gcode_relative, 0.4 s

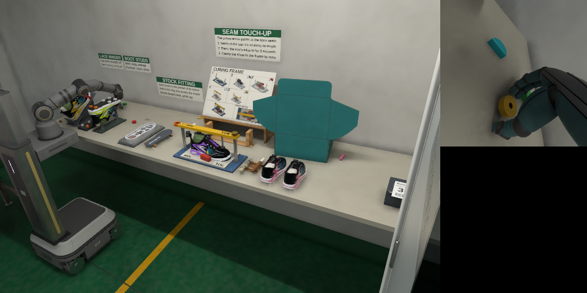R 668 34 15, 20 0 -98, 49 87 10, 51, tips 12 7 104, 18 71 105, 4 71 105. Base. Camera -936 -1883 922, 73 48 -48, 51 -86 -7

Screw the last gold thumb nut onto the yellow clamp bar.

G91 G1 X0.0 Y0.0 Z0.0 A0.0 B0.0 C0.0 S39.7
M100 (thumb) 0.7 5.9 -0.1
M100 (index) 0.0 -5.0 0.0
M100 (middle) 0.0 -5.0 0.0
